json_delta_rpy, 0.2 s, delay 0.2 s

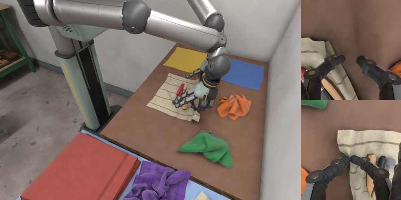R 657 -88 851, -16 -2 -99, -97 -19 16, 0, tips 0 -11 145, 23 87 141, 0 6 147, -23 87 141. L 651 108 840, 1 1 -100, 97 -25 1, 19, tips 0 19 145, 23 -102 129, 0 -17 146, -23 -103 129. Base. Camera 726 -655 1429, -34 63 -70, 89 45 -2

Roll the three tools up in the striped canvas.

{"left": {"position": {"x": -10.3, "y": 0.7, "z": -3.8}}}
